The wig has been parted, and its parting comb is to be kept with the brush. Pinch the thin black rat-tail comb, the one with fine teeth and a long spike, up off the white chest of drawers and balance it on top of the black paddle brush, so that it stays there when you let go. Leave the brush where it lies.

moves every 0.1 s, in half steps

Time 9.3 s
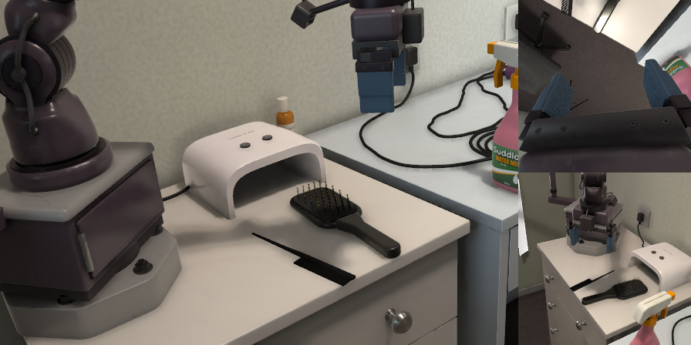C524 R533561431500600500533500594094e469473429

R500500500500500500489
R493506498500504500500
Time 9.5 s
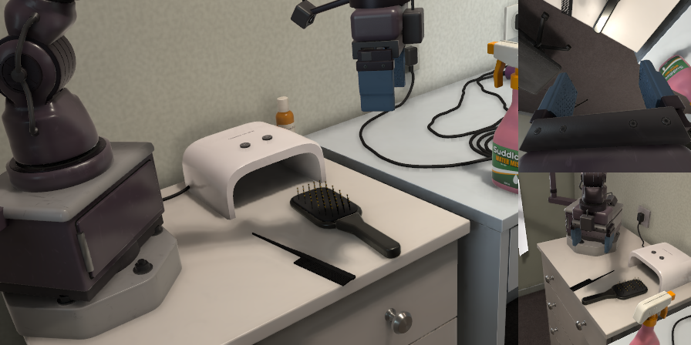C524 R533561431500600500533500594083e469473429

R481516495500508500489
R462534491500514500500
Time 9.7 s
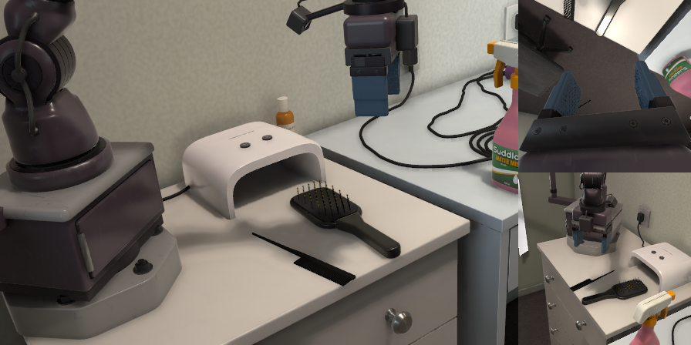C524 R530564431500600500537500593072e468472429

R447554484500520500489
R438572483500522500500
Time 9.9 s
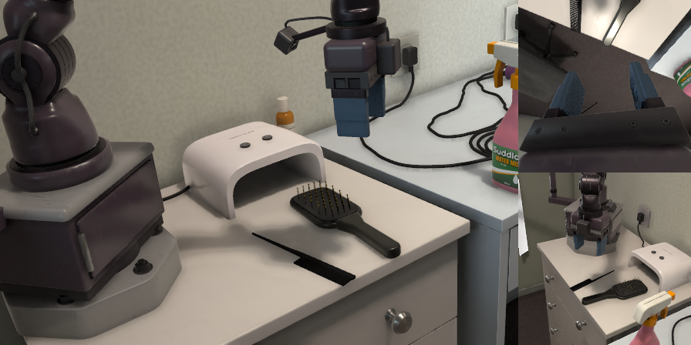C524 R523571429500600500544500590061e468472428

R436582484500524500489
R440588484500524500500
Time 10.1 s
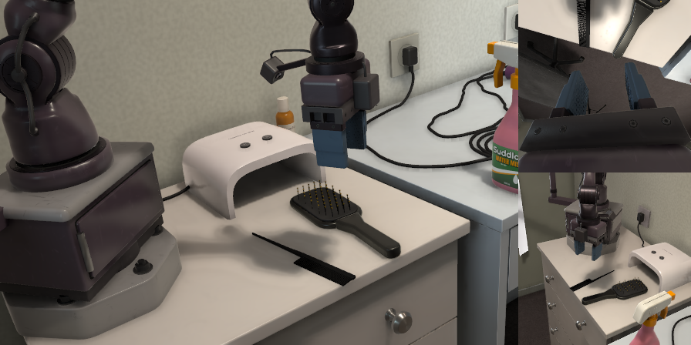C524 R517580427500600500553500585050e469472428

R447594484500524500490
R454596486500524500500
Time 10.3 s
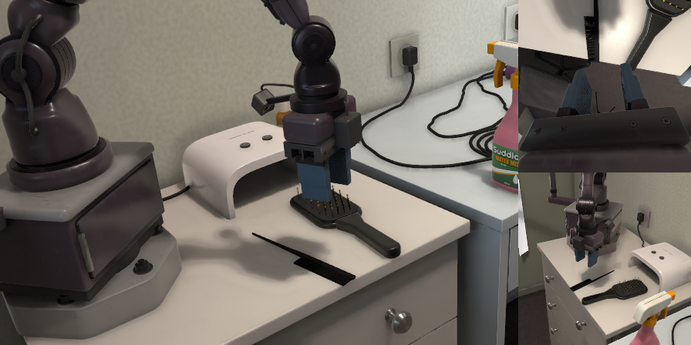C524 R511591426500600500560500580040e473475428

R462598489500524500500
R474590493500522500500
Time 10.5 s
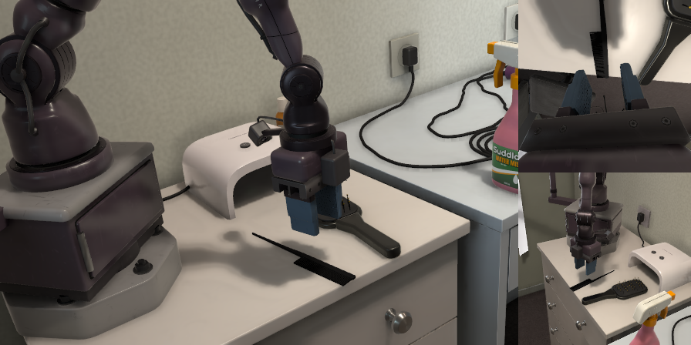C524 R507601425500600500567500574040e480480427

R483576496500520500500
R490554497500514500500
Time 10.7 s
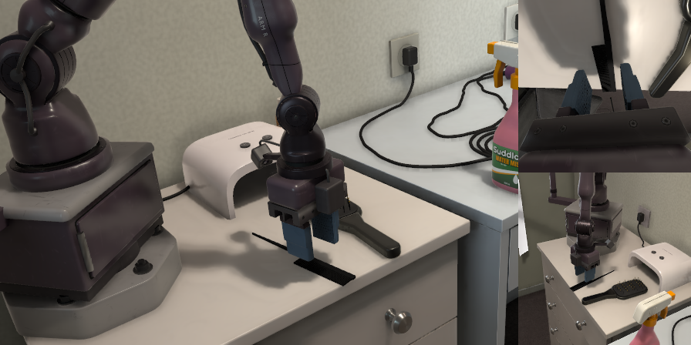C524 R506609424500600500572500569040e486486427

R496532500500508500500
R501514502500504500500
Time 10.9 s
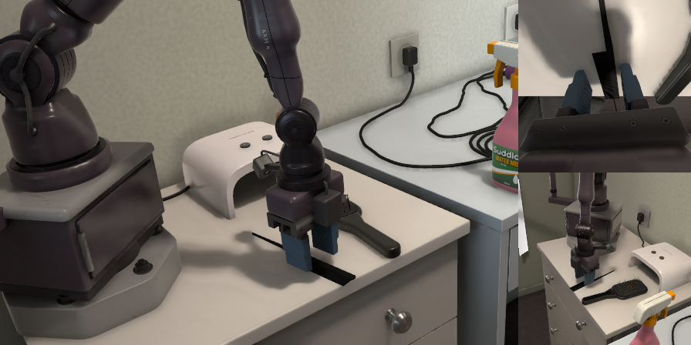C524 R505612424500600500574500568040e488490426

R503506501500502500500
R502500499
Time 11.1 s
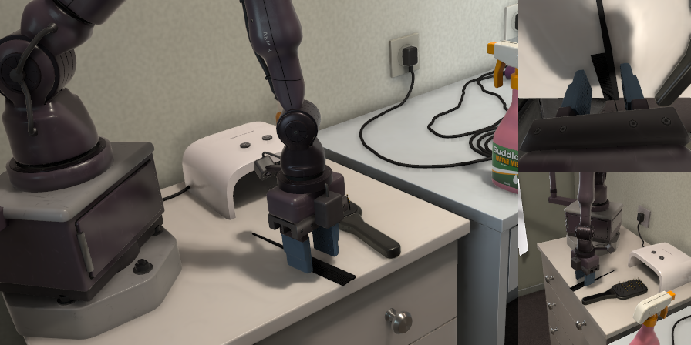C524 R506612424500600500574500567040e489490426

hold
R500500500500500500497
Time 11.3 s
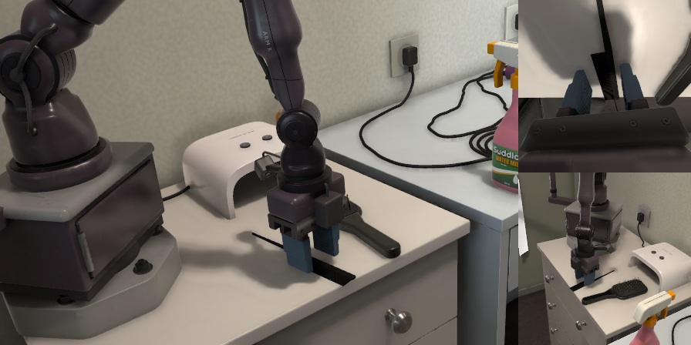C524 R506612424500600500574500567040e489490426

R501506502500500500496
R499512503500500500497
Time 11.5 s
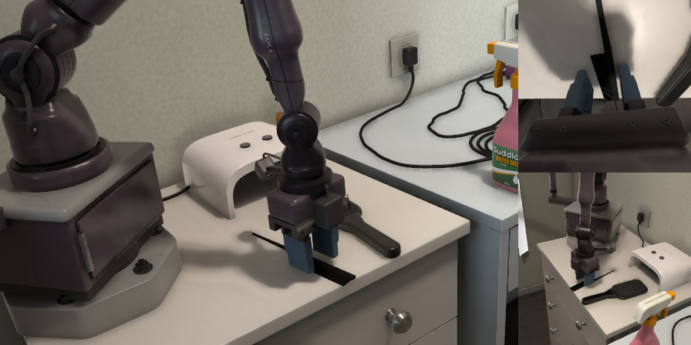C524 R506613424500600500574500567034e489491426

R499514503
R499512503500498500497
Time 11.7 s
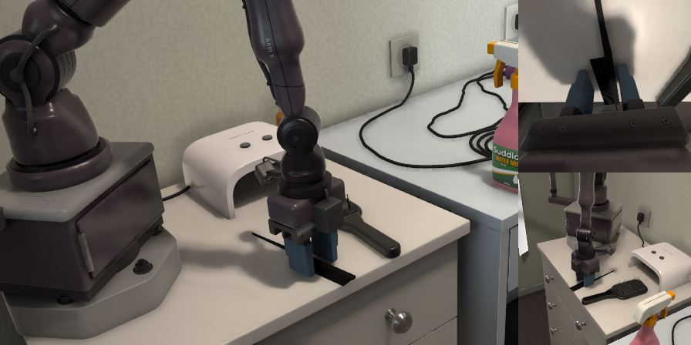C524 R505614424500600500574500567031e490492426

R500506500
R500502500
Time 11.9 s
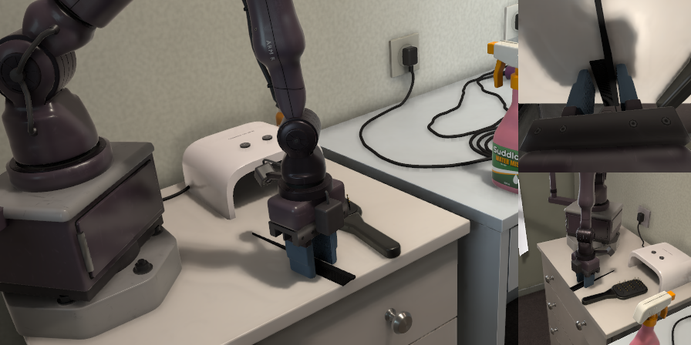C524 R505615424500600500574500568031e490493426

hold
R500500500500500500497
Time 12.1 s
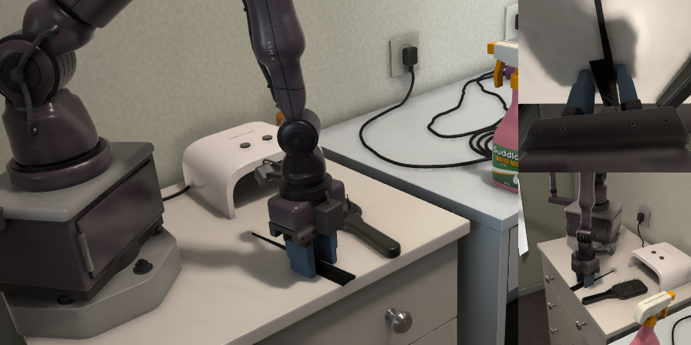C524 R505615425500600500574500568028e490493426

R500500500500500500496
R500500500500500500497
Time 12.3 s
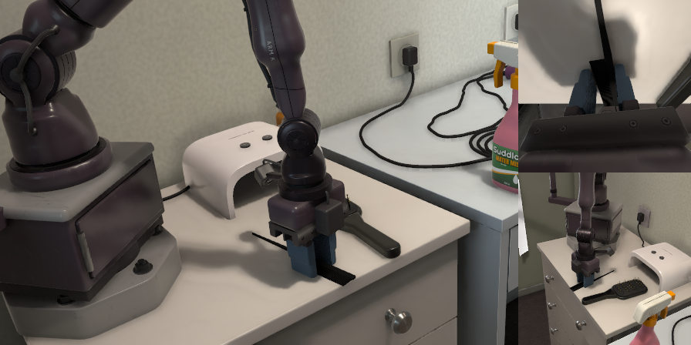C524 R505615425500600500574500568025e490493426

hold
R500500500500500500497
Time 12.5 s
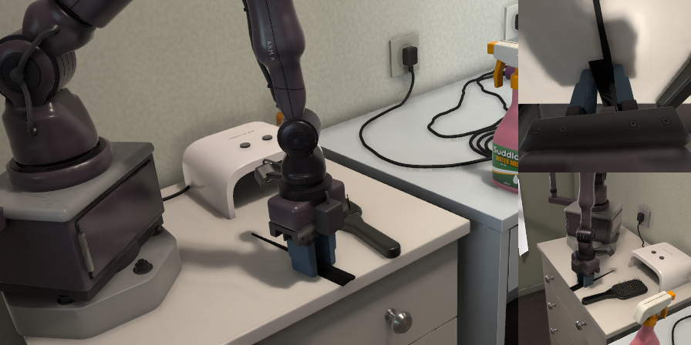C524 R505615425500600500574500568025e490493426

hold
R500498500
R500488500
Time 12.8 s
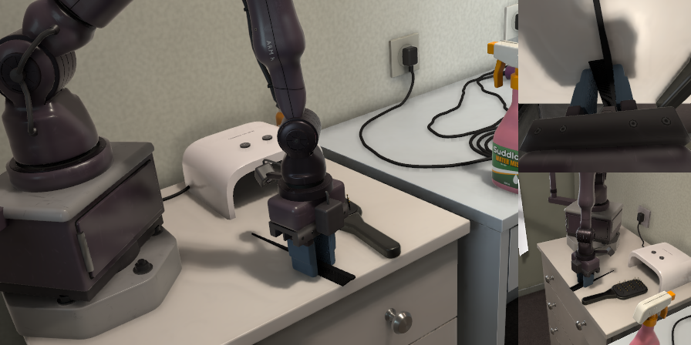C524 R506615425500600500574500568024e490493426

R500474500
R500456500
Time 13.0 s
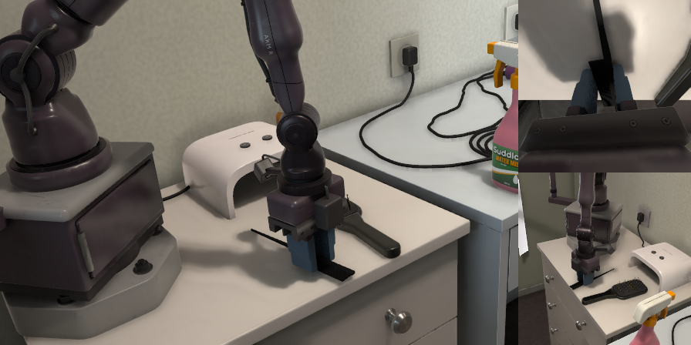C524 R505612425500600500574500568024e489490427

R500446500
R500456500
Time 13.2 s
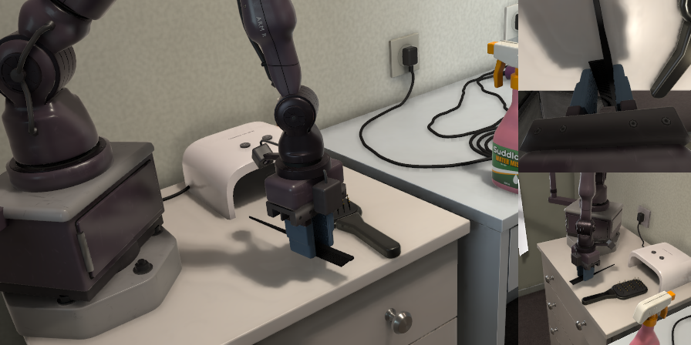C524 R505606425500600500574500568024e485485427

R500472500
R500488500
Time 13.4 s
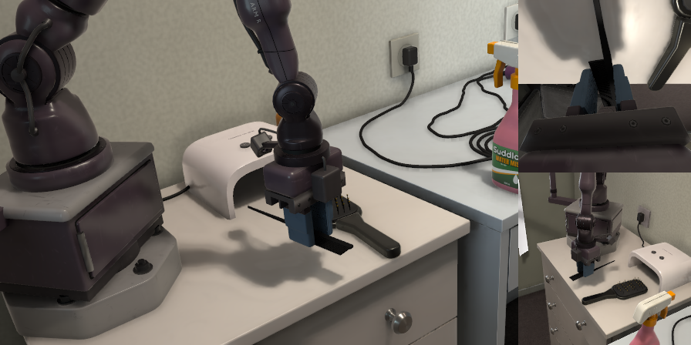C524 R505603425500600500574500568024e482483428

hold
R500500500
hold
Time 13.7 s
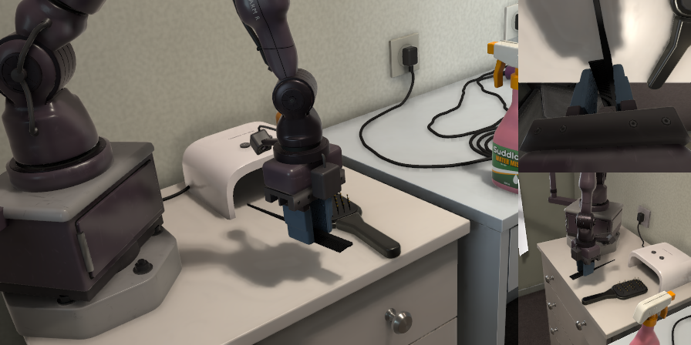C524 R505602425500600500574500568024e482483428

R501500502500498500500
R502500512500488500500
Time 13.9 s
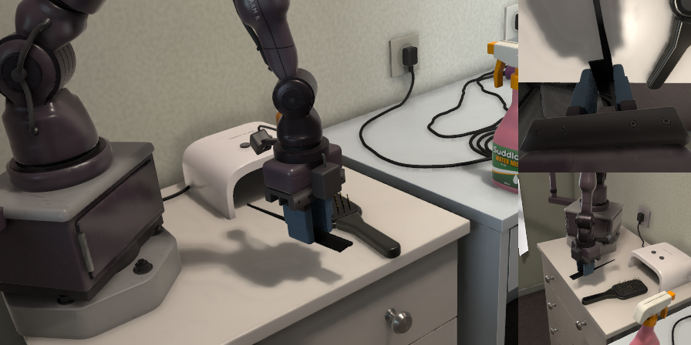C524 R506602425500600500572500569024e482483428

R506498528500474500500
R510494550500460500500
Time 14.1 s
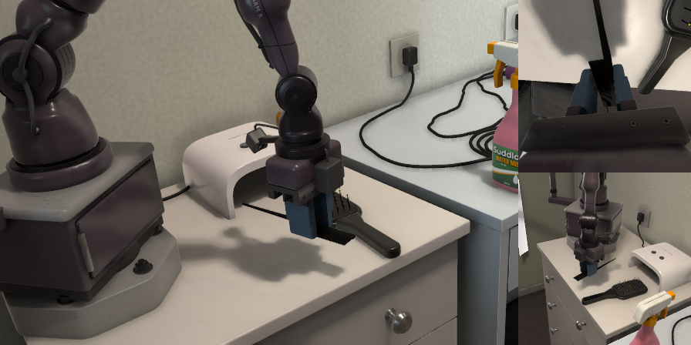C524 R506602429500600500564500577024e482483429

R514492565500450500500
R516492575500446500500
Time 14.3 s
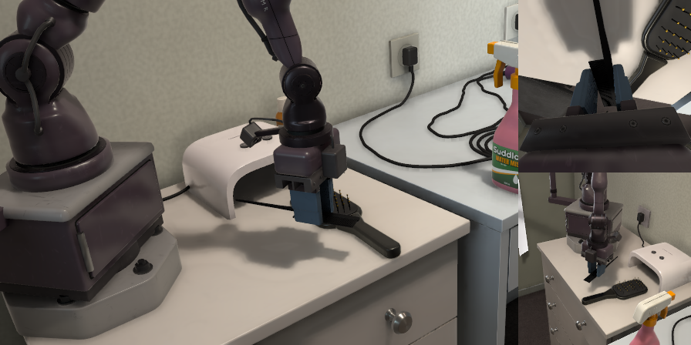C524 R508601437500600500547500588024e481482433

R516494582500444500500
R517496583500446500500
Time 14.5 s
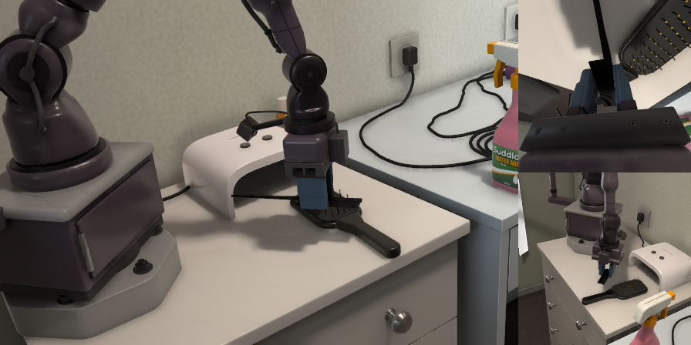C524 R510601446500600500527500596024e481483438

R518498581500446500500
R516504575500446500500
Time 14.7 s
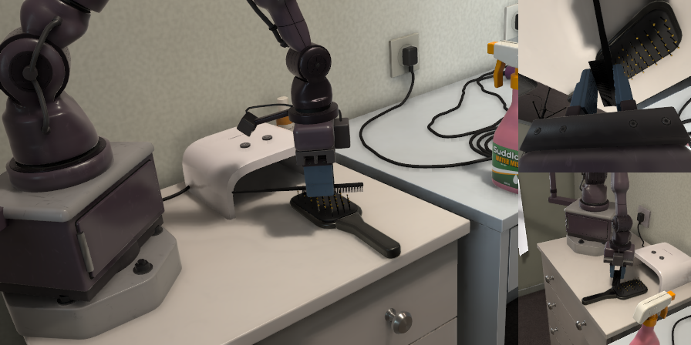C524 R512600454500600500507500600024e481484442

R514514565500448500500
R511526545502450499500
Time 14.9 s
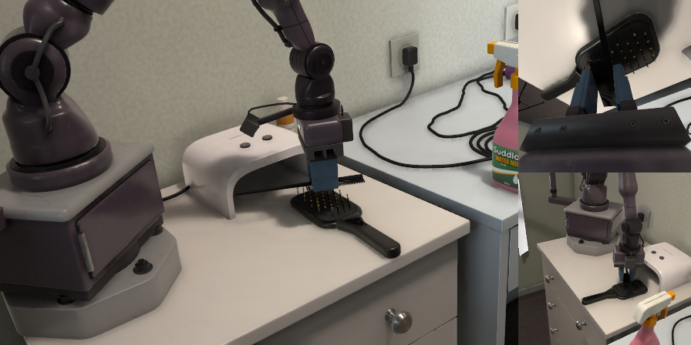C524 R514603461500600500487500599024e483486445

R505532524502456499500
R502526510500472500500
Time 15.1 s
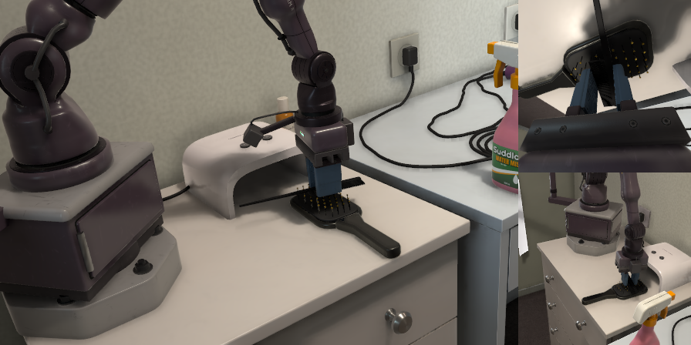C524 R514606463500600500473500596024e485489446

R501514504500484500500
R500506500
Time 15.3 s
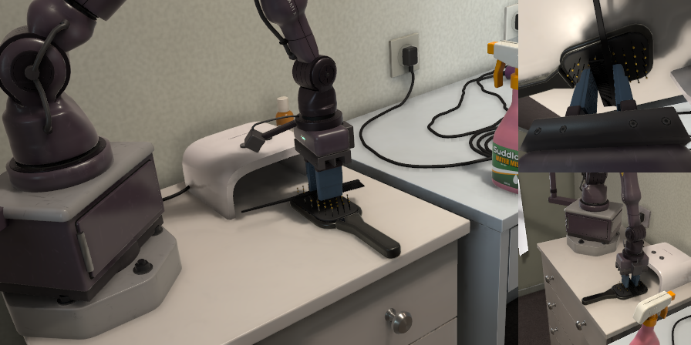C524 R514607463500600500468500595024e486491447

hold
hold
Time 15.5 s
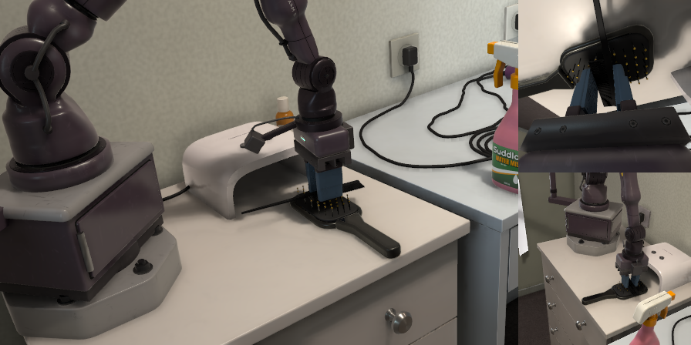C524 R514607463500600500468500595024e486491447

R500500500500500500514
hold
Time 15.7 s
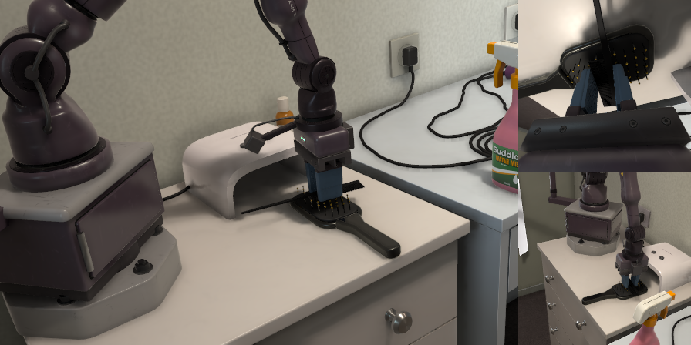C524 R514607463500600500468500595035e486491447

hold
hold
hold
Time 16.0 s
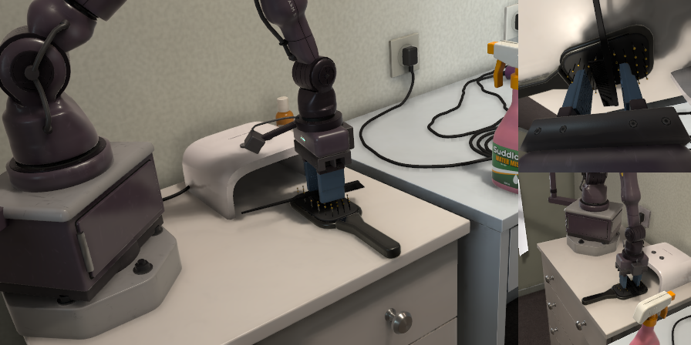C524 R514607463500600500468500595038e486491447

R500492500
R500484500500500500519
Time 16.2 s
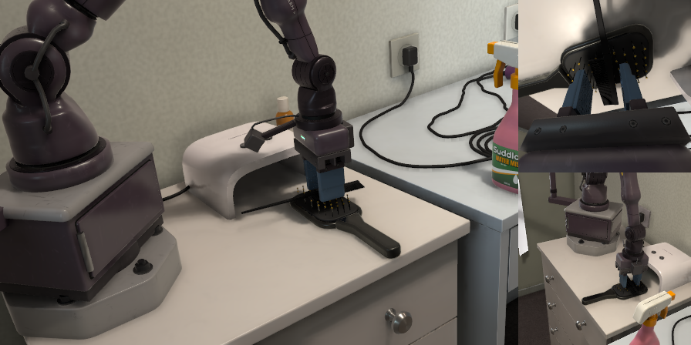C524 R514606463500600500468500595049e486490446

R500468500
R500452500500500500518
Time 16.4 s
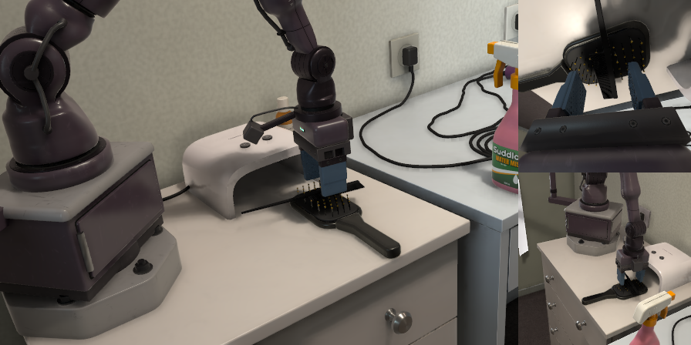C524 R514602463500600500468500595068e484488445

R500440500
R500436500500500500519
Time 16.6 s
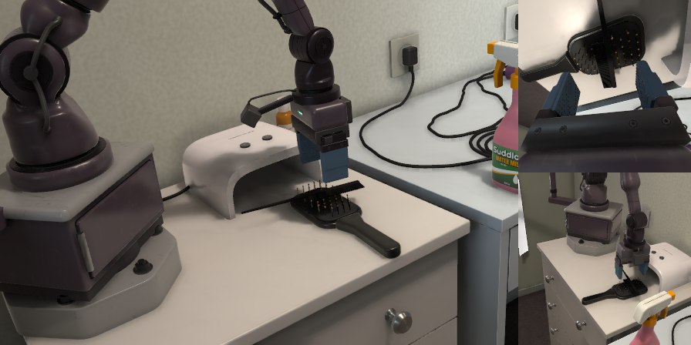C524 R514595463501600500468500595086e481484444

R500446500
R499466498
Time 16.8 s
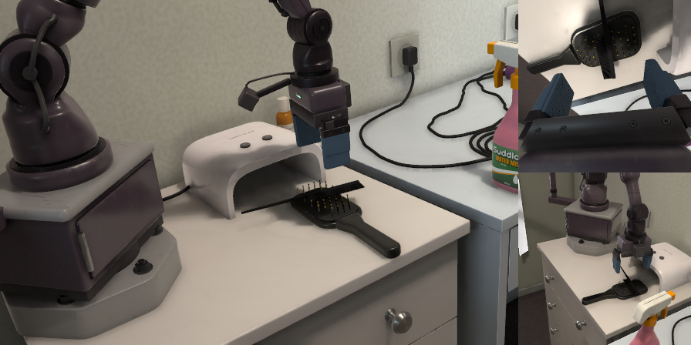C524 R514590463501600500468500595094e477480442

R500484500
R500494500
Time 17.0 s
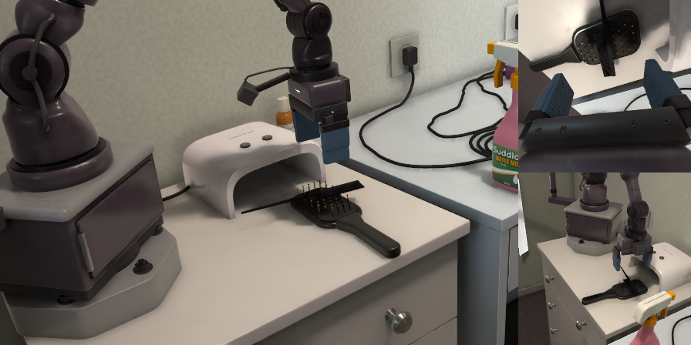C524 R514589463501600500468500595094e476479441

hold
R500500500
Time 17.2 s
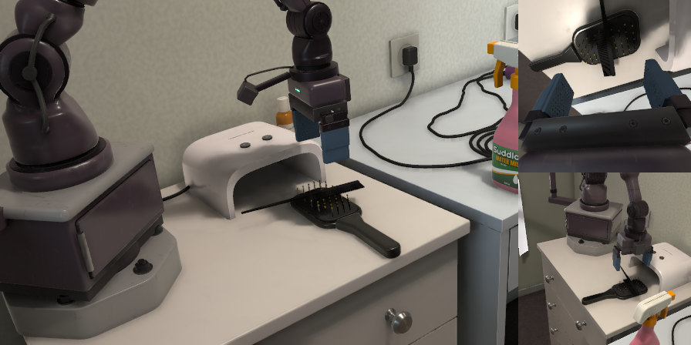C524 R514589463500600500468500595094e476479441

hold
hold
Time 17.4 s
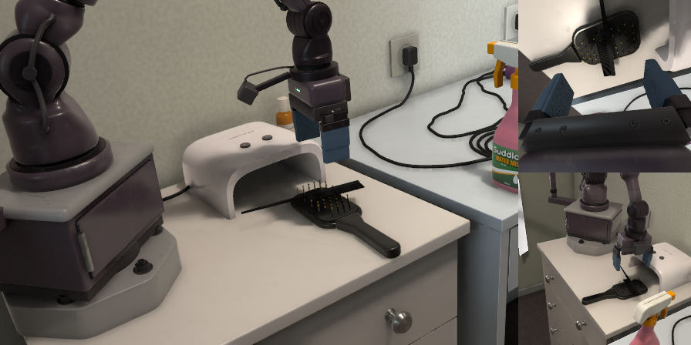C524 R514589463500600500468500595094e476479441

hold
hold
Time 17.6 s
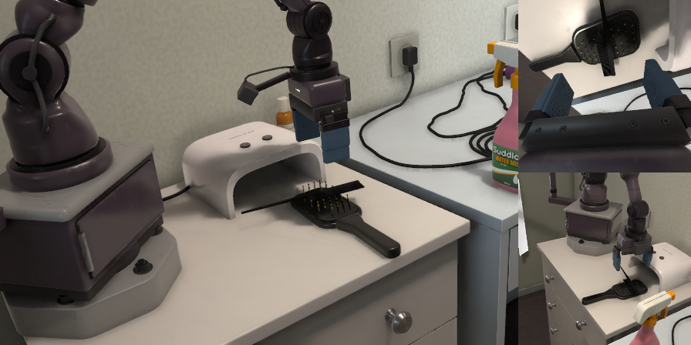C524 R514589463500600500468500595094e476479441

hold
hold
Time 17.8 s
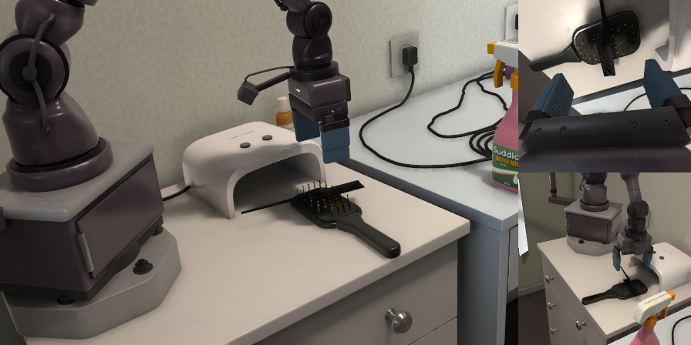C524 R514589463500600500468500595094e476479441

done
